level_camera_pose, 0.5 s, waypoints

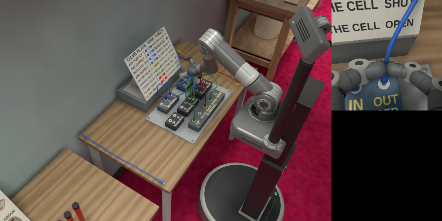R 125 1409 1630, -56 65 52, 69 1 73, 0, tips 0 -13 159, 30 106 171, 0 9 162, -30 106 170. Base. Camera 2344, 0 74 67, 100 0 0
R531852657444565552569501573000t500500500i500500500m500500500r500500500 B500500500

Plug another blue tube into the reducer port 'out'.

R534854654445566551568500573000t500507496i500508495m500487493r500508495 B500500499
